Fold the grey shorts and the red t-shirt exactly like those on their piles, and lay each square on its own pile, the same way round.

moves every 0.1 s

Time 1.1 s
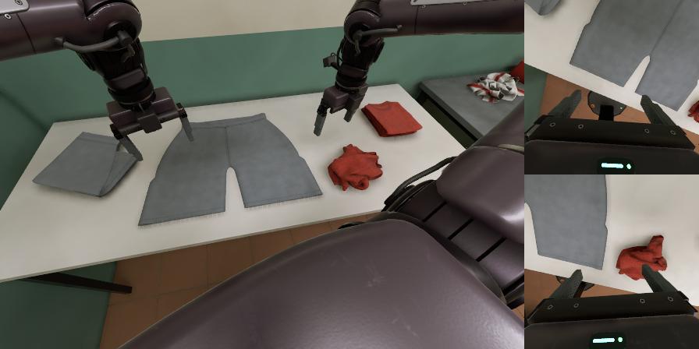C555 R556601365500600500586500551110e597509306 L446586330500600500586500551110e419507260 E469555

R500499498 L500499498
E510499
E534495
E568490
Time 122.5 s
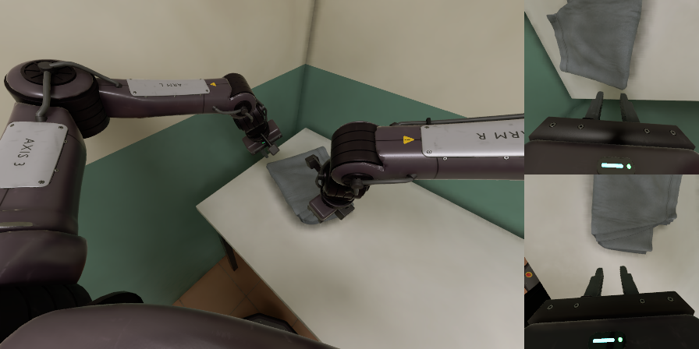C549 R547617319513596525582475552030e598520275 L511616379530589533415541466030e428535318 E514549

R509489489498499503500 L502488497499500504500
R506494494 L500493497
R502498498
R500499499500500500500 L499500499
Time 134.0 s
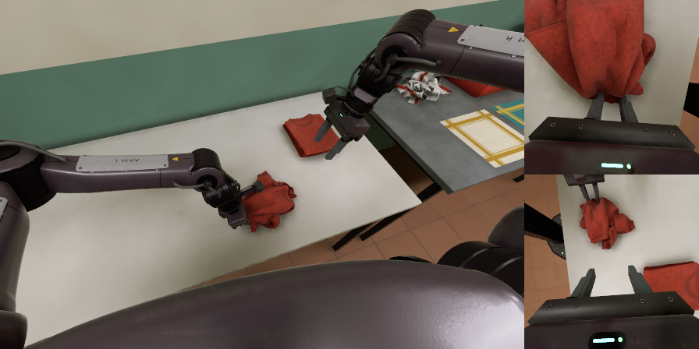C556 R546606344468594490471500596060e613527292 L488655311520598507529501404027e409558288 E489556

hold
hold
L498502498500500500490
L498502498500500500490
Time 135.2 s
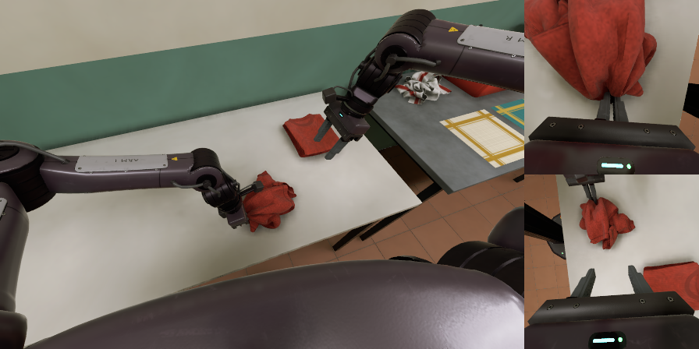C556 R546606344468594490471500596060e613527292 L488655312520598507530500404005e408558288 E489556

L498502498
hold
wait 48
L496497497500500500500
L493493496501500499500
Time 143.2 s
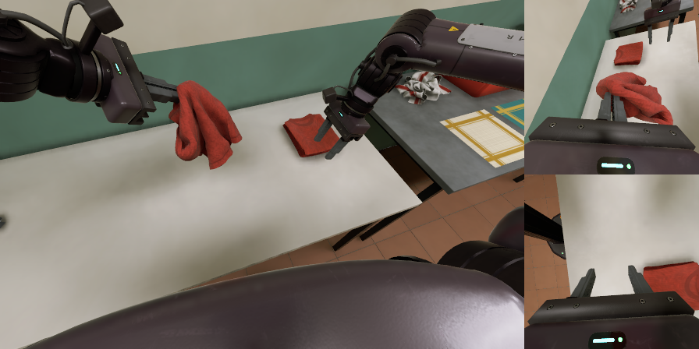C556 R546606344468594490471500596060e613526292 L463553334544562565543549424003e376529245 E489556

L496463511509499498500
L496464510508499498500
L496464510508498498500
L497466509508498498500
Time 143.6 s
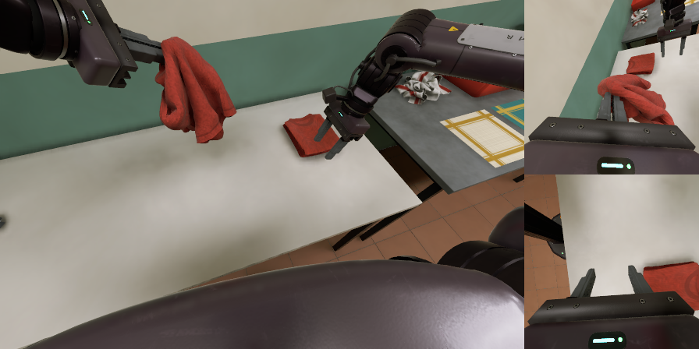C556 R546606344468594490471500596060e613526292 L462539339544554571545555430003e377527245 E489556

L497468508508499498500
L497469508508499498500e501495499
L497470508507499498500
L497471507507499498500
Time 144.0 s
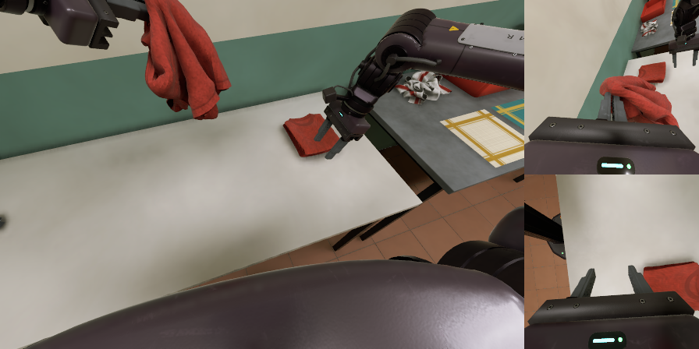C556 R546606344468594490471500596060e613526292 L460523344545544578548562438003e378525245 E489556

L498474506507499498500
L498475506506499498500
L497477506506499498500
L498479505506499499500
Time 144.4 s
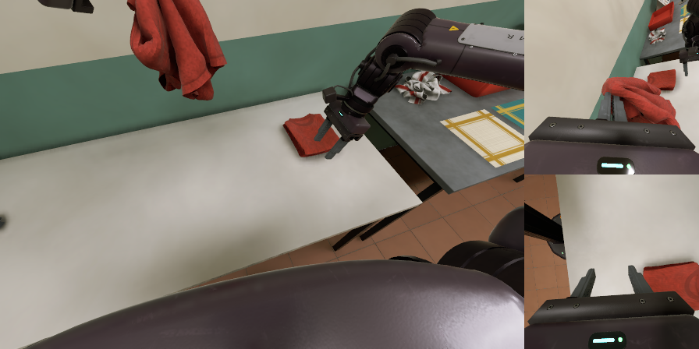C556 R546606344468594490471500596060e613526291 L459513347545535582551566444003e378523246 E489556

L498482504505499499500
L498484502504499499500
L499490501
hold
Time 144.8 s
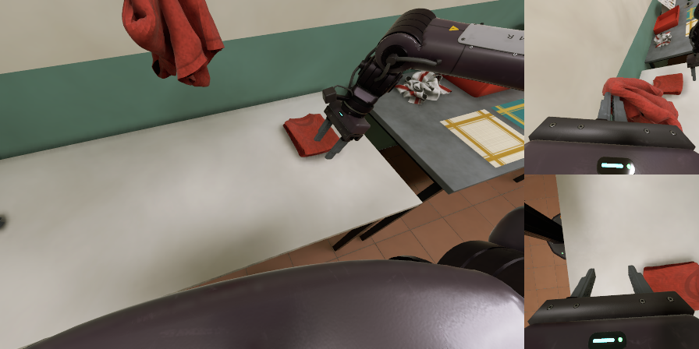C556 R546606344468594490471500596060e613526291 L459508348544531584552567447003e379522247 E489556

hold
hold
hold
hold
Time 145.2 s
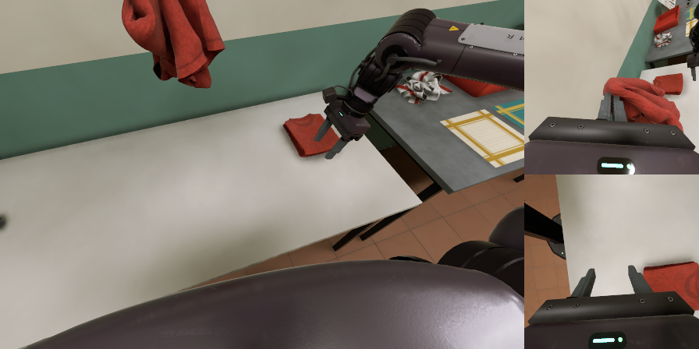C556 R546606344468594490471500596060e613526291 L459508348544531584552567447003e379522247 E489556

L499500498
hold
L499500498
hold
hold
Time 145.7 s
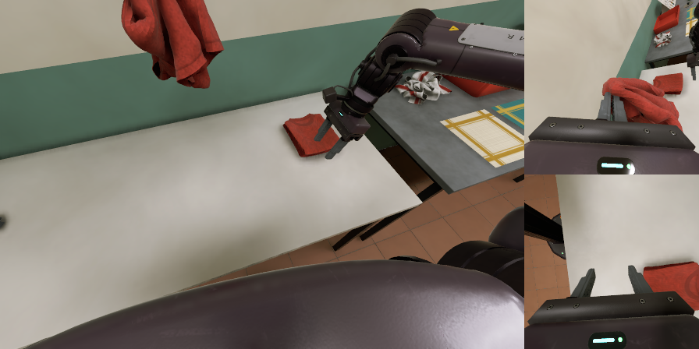C556 R546606344468594490471500596060e613526291 L459509348544531584552567447003e379523247 E489556

hold
E505493
E522473
E543448
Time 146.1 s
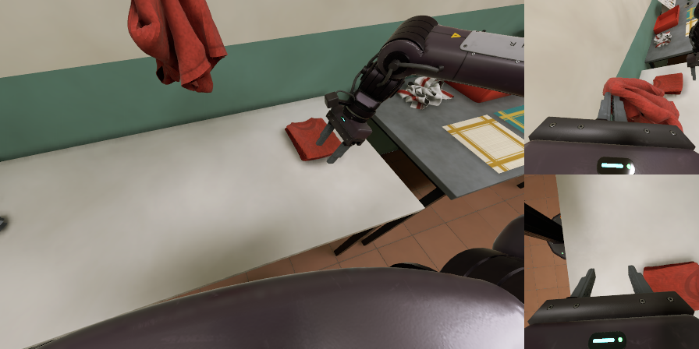C554 R549606342467594491473500596060e615527288 L462509349547531583551567446003e379523249 E490554

E556434
E550442
hold
hold
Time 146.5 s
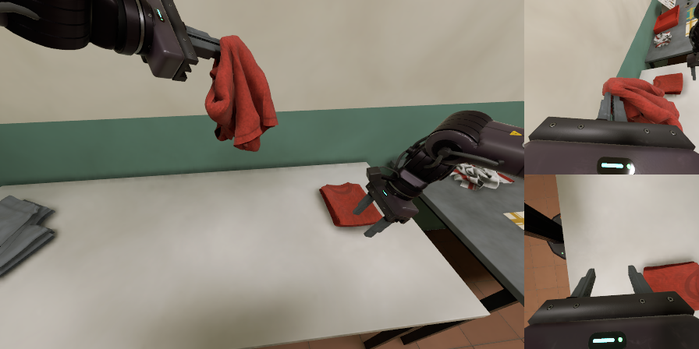C540 R571611327466594498494500600060e624532260 L487514351563531571538567437003e386528271 E502540

hold
hold
hold
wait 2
L499502497498500501500
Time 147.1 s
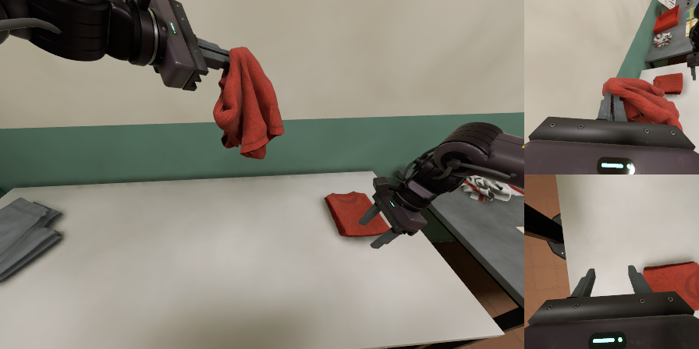C539 R572612325466594498495500600060e625532258 L489515351564531570537567436003e386529272 E503539

L498505496496500504500
L498507494494500506500
L498508494493499507500e507487503
L497509493492499507500
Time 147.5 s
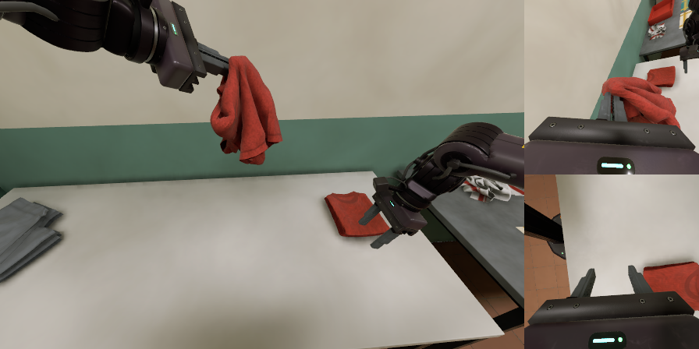C539 R572612325466594498495500600060e625532258 L488518349561542567532564431003e388525273 E503539

L497510493491500508500
L497511493490500509500
L497511492490500509500
L497512492489500510500e515481503
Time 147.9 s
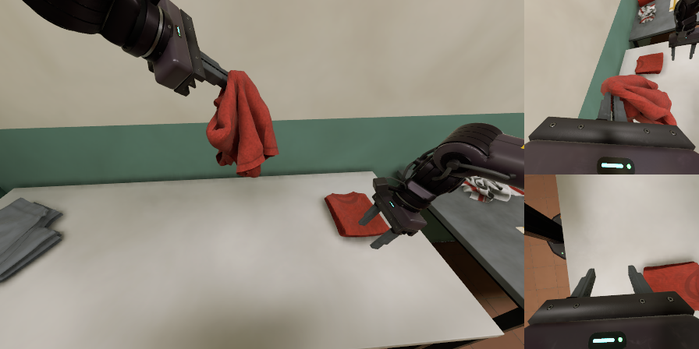C539 R572612325466594498495500600060e625532258 L487523347554559560525557422003e393520275 E503539

L497513492489500511500e517477500
L497513491488500511500e518476499
L496513491488500511500e519476499
L496513491488500511500e521477499
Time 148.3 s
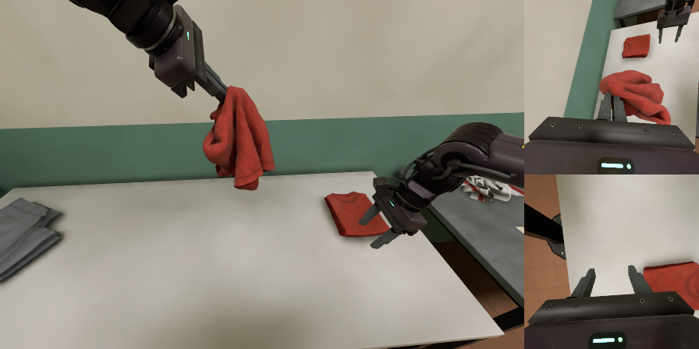C539 R572612325466594498495500600060e624532258 L486529344543577548516546412003e400509274 E503539

L496514492488500510500e523478499
L496514492488500510500e525478499
L496513491488500510500e527479499
L496512491489500510500e528480498
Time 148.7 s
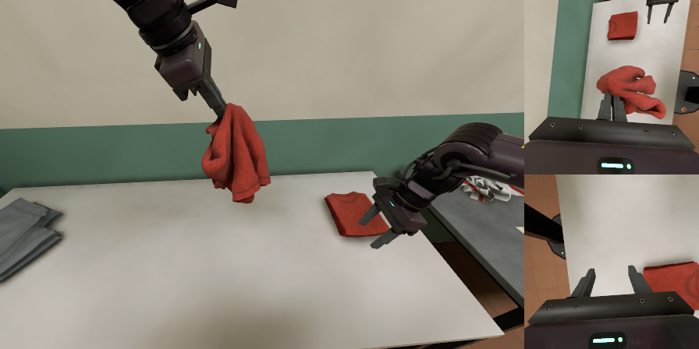C539 R572612325466594498495500600060e624532258 L484535340530590532510531405003e410500273 E503539

L496512492490500510500e529481498
L497511492490500509500e530482498
L497511493490500509500e532484497
L496510494491500508500e531487497
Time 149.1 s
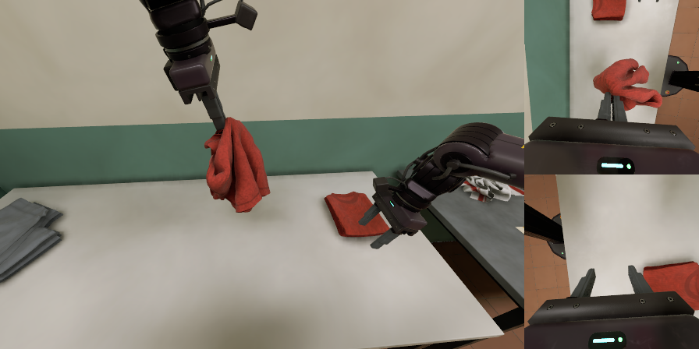C539 R572612325466594498495500600060e624532258 L483541338516597518507517402003e422492271 E503539

L496509494492500507500e529489498
L497508494493500506500e526492498
L497506495495500505500e523494499
L498503496497500503500e515497500
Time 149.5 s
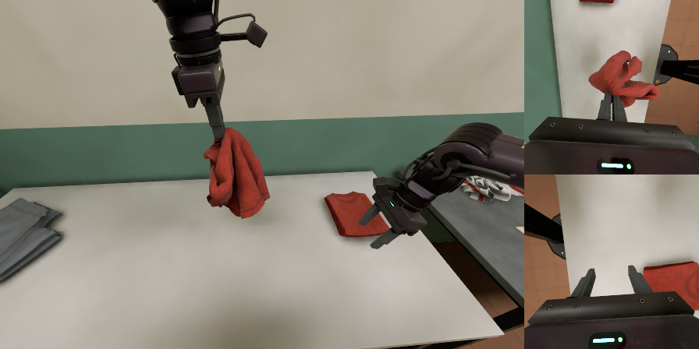C539 R572612325466594498495500600060e624532258 L482544336507599508506507400003e432488269 E503539

L498500498
hold
hold
hold
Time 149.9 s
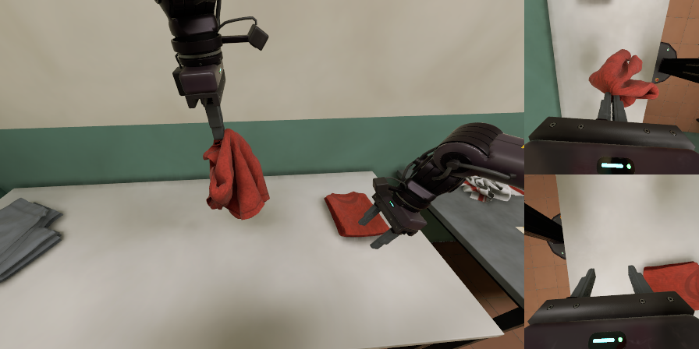C539 R572612325466594498495500600060e624532258 L482545336506600507506507400003e434488269 E503539

hold
hold
hold
hold
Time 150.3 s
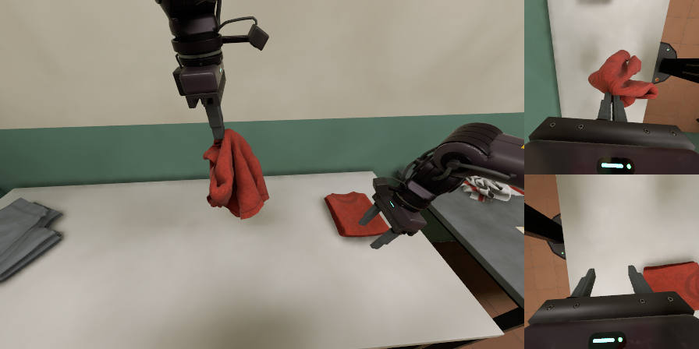C539 R572612325466594498495500600060e624532258 L482545336506600507506507400003e434488269 E503539

hold
hold
hold
hold
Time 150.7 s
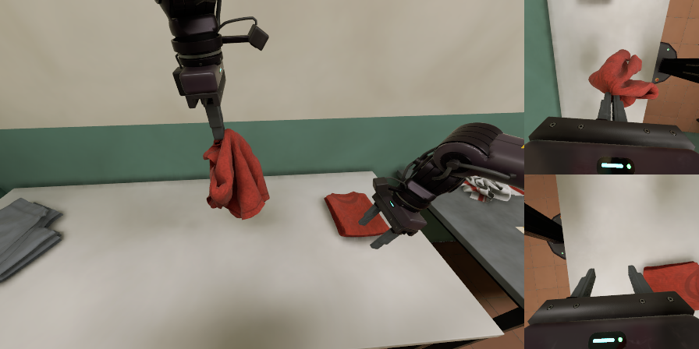C539 R572612325466594498495500600060e624532258 L482545336506600507506507400003e434488269 E503539

hold
hold
hold
hold
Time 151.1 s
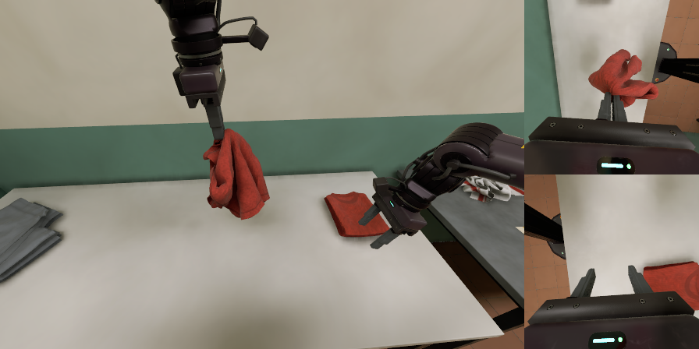C539 R572612325466594498495500600060e624532258 L482545336506600507506507400003e434488269 E503539

hold
hold
hold
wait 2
R496498501500500504500
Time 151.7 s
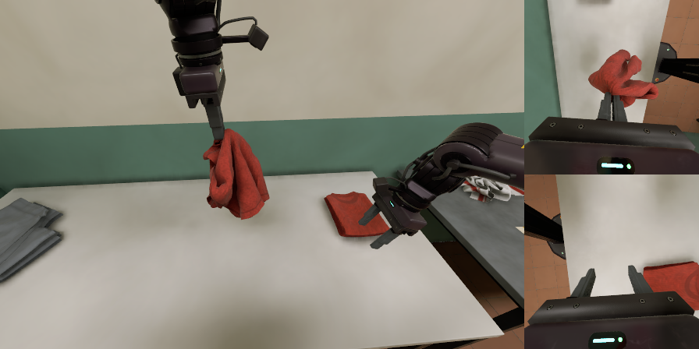C539 R572612325466594498495500600060e624532258 L482545336506600507506507400003e434488269 E503539

R492496503500500508497
R490495504500500510500
R488494505500500511500e501511503
R486494505499500513500
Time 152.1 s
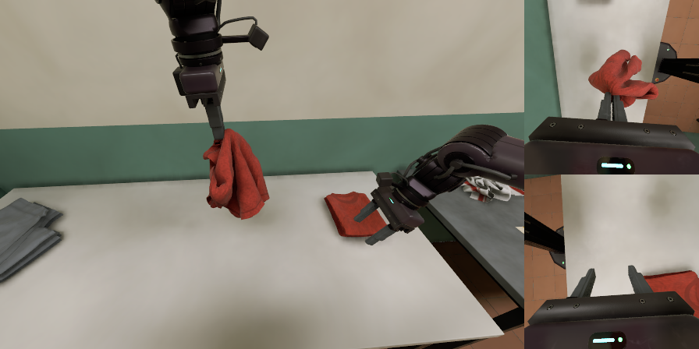C539 R568610328453588498495500600060e625535257 L482544336506600507506507400003e434488269 E503539

R485494506499500514496
R484493507500500515500
R483493507500500516500
R483493507499500517500
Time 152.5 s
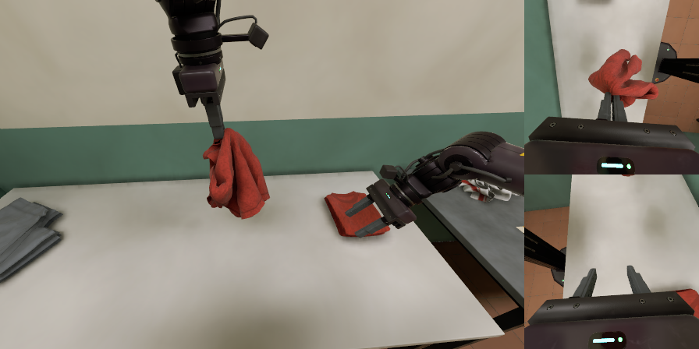C539 R562608331434575497495500600056e626539258 L482544336506600507506507400003e434487269 E503539

R483492507499500517500
R483493508500500517500
R483493507500500516496
R484493507499500515500
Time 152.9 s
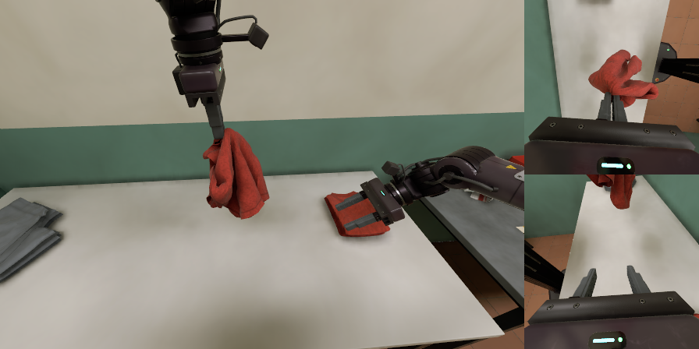C539 R556605334419559496495500600056e626545260 L482544336506600507506507400003e434487269 E503539

R484493506499500515495
R486494505500500514500
R488494505500500512500
R489495505499500510500
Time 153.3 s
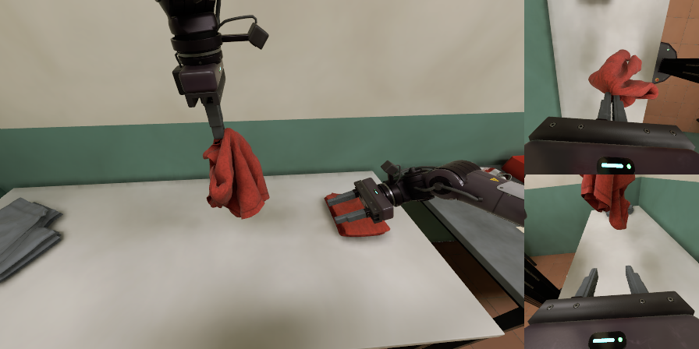C539 R549602338408538495494500600051e626551261 L482544336506600507506507400003e434487269 E503539

R490496503499501509500
R494497501500501505500
hold
hold
